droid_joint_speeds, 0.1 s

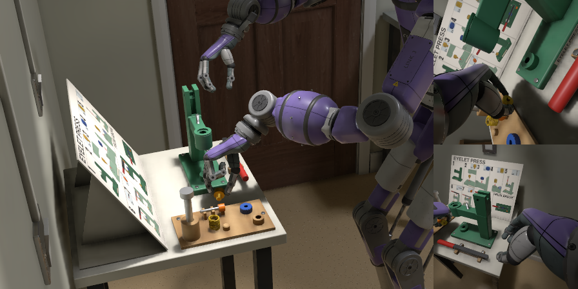R joints 33 59 -22 116 57 -51 43, 472 -212 163, 0 47 -88, 100 0 0, 30, tips 15 25 125, 21 69 125, 4 70 125, -12 70 122. L joints 61 24 -67 87 0 -69 41, 562 100 42, 19 38 -91, -95 30 -8, 9, tips 15 -31 124, 16 -66 125, 6 -45 62, -10 -42 56. Torso joints 469. Base. Camera 832 1398 904, -18 -86 -49, -97 24 -7

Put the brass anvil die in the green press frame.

[0.00, 0.00, 0.00, 0.00, 0.00, 0.00, 0.00, 0.69, 0.000, 0.000, 0.000, 0.000, 0.000, 0.000, 0.000, 0.000, 0.000, 0.000, 0.000, 0.000, -0.22, 0.12, 0.31, 0.22, 0.05, 0.20, 0.44, 1.00, 0.000, 0.000, 0.000, 0.000, 0.000, 0.000, 0.000, 0.000, 0.000, 0.000, 0.000, 0.000, 0.000, 0.000, 0.000, 0.00]
